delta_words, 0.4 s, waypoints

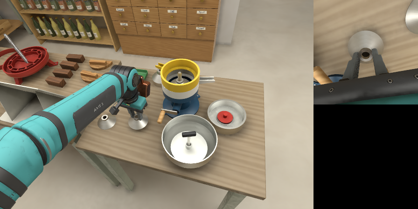R -168 662 478, 0 100 0, -91 0 42, 28. Camera 721, -9 78 62, 99 12 0

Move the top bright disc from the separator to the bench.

R down 19 tipaway 0 close 28
